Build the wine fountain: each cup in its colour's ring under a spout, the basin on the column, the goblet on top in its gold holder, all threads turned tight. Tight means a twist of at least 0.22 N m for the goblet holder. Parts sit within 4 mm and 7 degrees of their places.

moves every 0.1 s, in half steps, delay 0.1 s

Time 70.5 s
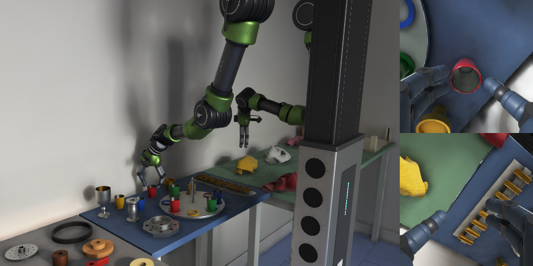C512 R553602669500600500499500400047t500467646i512531647m488531647e618556594 L450638620500600500403500522043t500531645i512470646m488471647e513549551

L501510499t500496500i500505500m500505500
Lt500496500i500505500m500505500
Lt500499500i500505500m500502500
Li500501500
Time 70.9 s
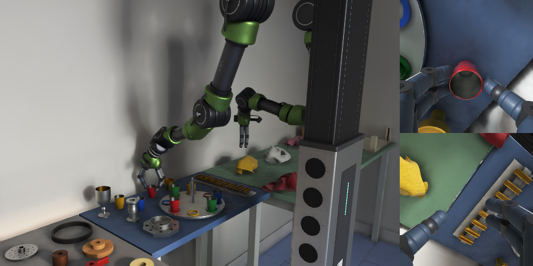C512 R553602669500600500499500400047t500467646i512531647m488531647e618556594 L450641620500600500403500522034t500527645i512475646m488476647e512548552

Lt500496499i500502499m500504499
Lt500491498i500504499m500507498
Lt500489497i500506498m500508497
Li500507498
Li500508498m500509498
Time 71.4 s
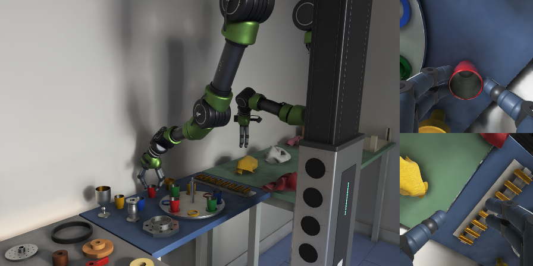C512 R553602669500600500499500400047t500467646i512531647m488531647e618556594 L450641620500600500403500522032t500525645i512476646m488477647e512548552

hold
hold
L500486497
L503472497
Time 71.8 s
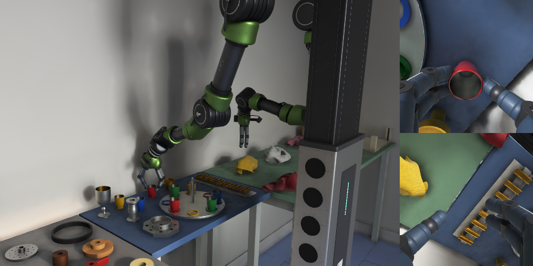C512 R553602669500600500499500400047t500467646i512531647m488531647e618556594 L450641620500600500403500522031t500525645i512477646m488477647e512548552

L509448497
L517430498500504500500
L537416498500506500500
L560414496499510499500
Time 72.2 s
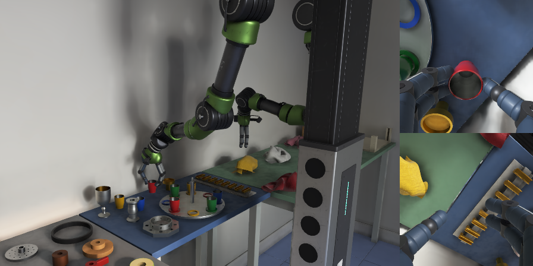C512 R553602669500600500499500400047t500467646i512531647m488531647e618556594 L451634620500600500403500523031t500525645i512477646m488477647e515550548

L594420494499514499500
L622432494499518499500
L643452493499522499500
L653472492497524497500
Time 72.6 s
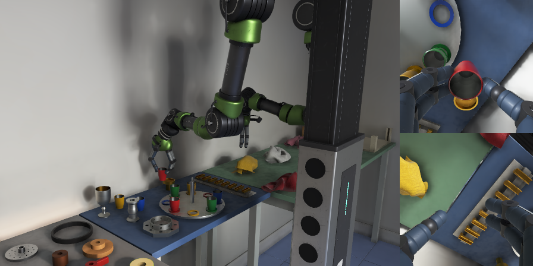C512 R553602669500600500499500400047t500467646i512531647m488531647e618556594 L465620620500600500405500530031t500525645i512477646m488477647e524554539

L656496492497526497500
L656516492497524497500
L646542493499522499500
L627562494499520499500
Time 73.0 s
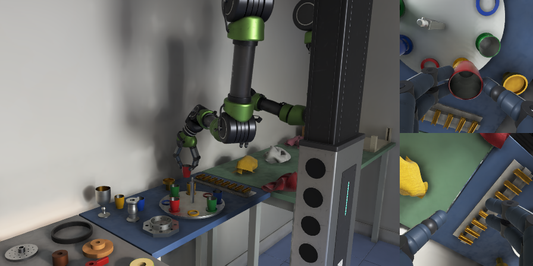C512 R553602669500600500499500400047t500467646i512531647m488531647e617556594 L491617619500600498410501544031t500525645i512477646m488477647e532556529

L595578495499516499500
L562580496500510497500
L533568496500506497500
L514550497
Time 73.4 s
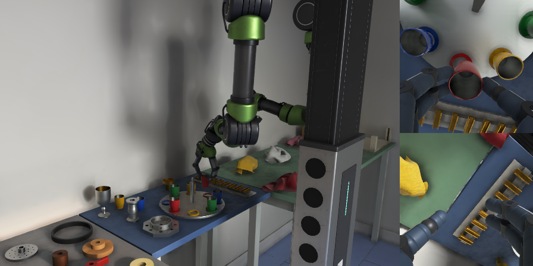C512 R553602669500600500499500400047t500467646i512531647m488531647e617556594 L510629618500600497415502552031t500525645i512477646m488477647e534556526

L506528497
hold
L500502497
hold
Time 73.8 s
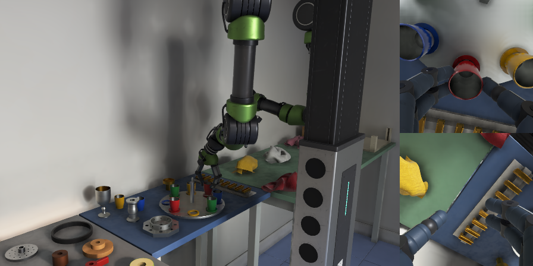C512 R553602669500600500499500400047t500467646i512531647m488531647e617556594 L511636618501600497416503554031t500525645i512477646m488477647e534556527

hold
hold
hold
L499498499
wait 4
L501500499
L503500500
L503504500
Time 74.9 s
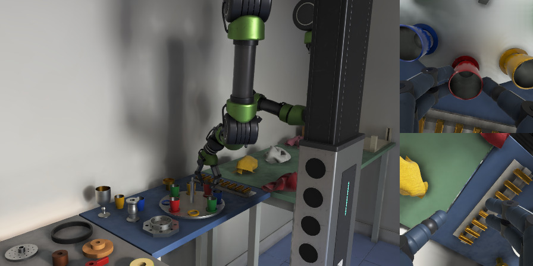C512 R553602669500600500499500400047t500467646i512531647m488531647e617556594 L511636618501600497416503553031t500525645i512477646m488477647e534556527

L501508499
L501512499
L501510499
L501506499
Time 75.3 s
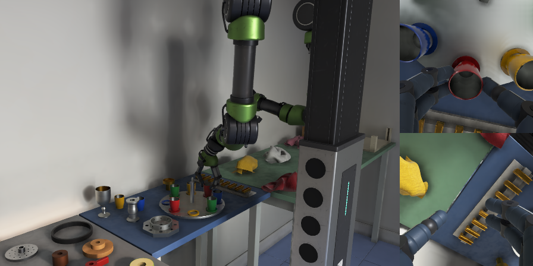C512 R553602669500600500499500400047t500467646i512531647m488531647e617556594 L511637618501600497416503553031t500525645i512477646m488477647e534556528

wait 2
Lt500495499i500504499m500505499
Lt500499500i500501500m500501500
L501498499t500501500i500499500m500499500
Lt500503500i500497500m500497500
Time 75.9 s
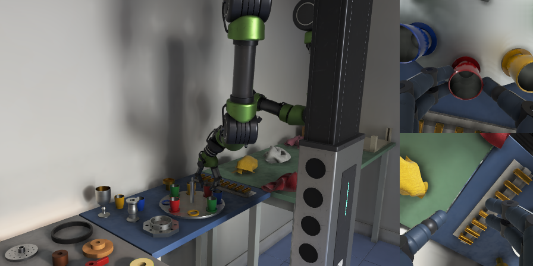C512 R553602669500600500499500400047t500467646i512531647m488531647e617556594 L511638618501600497416503553032t500526645i512476646m488476647e534556528

Lt500504500i500496500m500496500
Lt500506500i500494500m500493500
Lt500504500
hold
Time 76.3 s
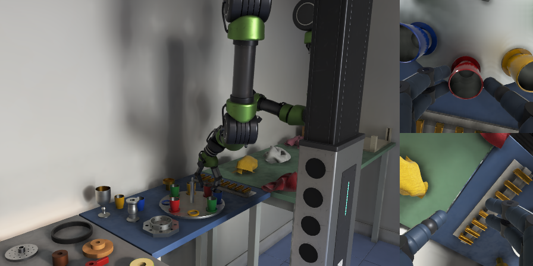C512 R553602669500600500499500400047t500467646i512531647m488531647e617556594 L511638618501600497416503553040t500530645i512472647m488472647e534556528

Li500498500
L500486497t500502500i500498500m500498499
L500470497
L490450498500496500500
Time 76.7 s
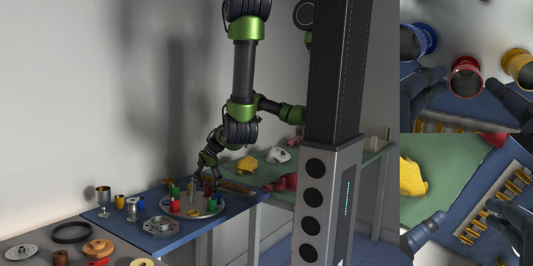C512 R553602669500600500499500400047t500467646i512531647m488531647e617556594 L511637618501600497416503553047t500533645i512469647m488468647e534556528

L475440497500492500500
L439442492501484501500
L401454481501474501500
L371468469501466501500
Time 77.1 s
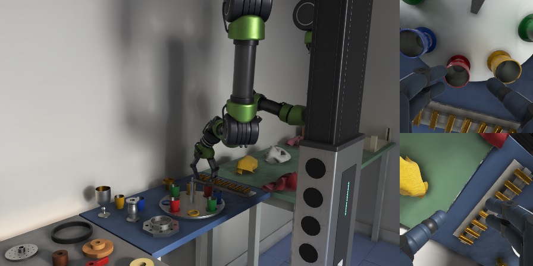C512 R553602669500600500499500400047t500467646i512531647m488531647e617556594 L507628618501600498413502550049t500534645i512468647m488467646e534556526

L355478459500462503500
L350488447500460503500
L351494437500460503500
L354500429500460503500
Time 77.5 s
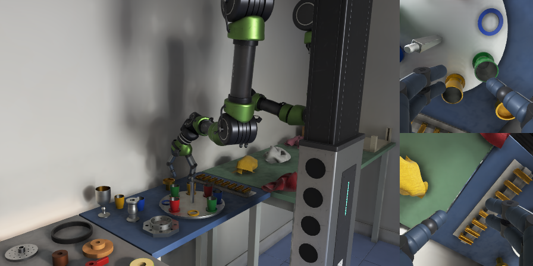C512 R553602669500600500499500400047t500467646i512531647m488531647e617556594 L480624610501600499404502527049t500534645i512468647m488467646e531556528

L357504423500458503500
L365512419500460503500
L375518415501462504500
L399528420500466503500
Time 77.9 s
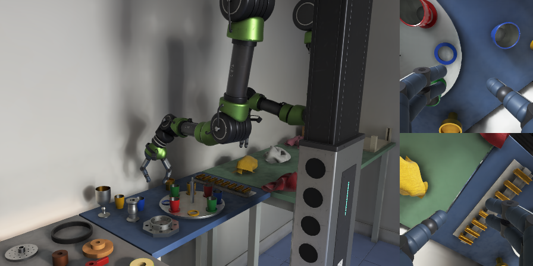C512 R553602669500600500499500400047t500467646i512531647m488531647e617556594 L455625598501600499400501503049t500534645i512468647m488467646e527556530

L424538432500472503500
L453542454500482503500
L479540475
L495526491
